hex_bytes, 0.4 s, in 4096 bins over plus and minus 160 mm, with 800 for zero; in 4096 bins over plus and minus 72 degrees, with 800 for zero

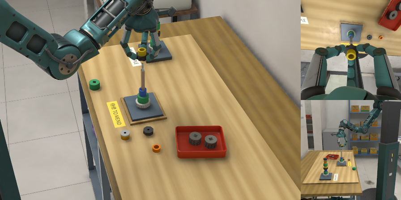R -23 737 1162, 0 100 0, -16 0 -99, 34, tips 0 -24 152, 22 13 152, -22 13 152. Base. Camera 962, 0 62 79, 100 0 0

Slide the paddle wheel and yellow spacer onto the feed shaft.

7FF7F794A800800800DF8800800800800800800800800800800800800
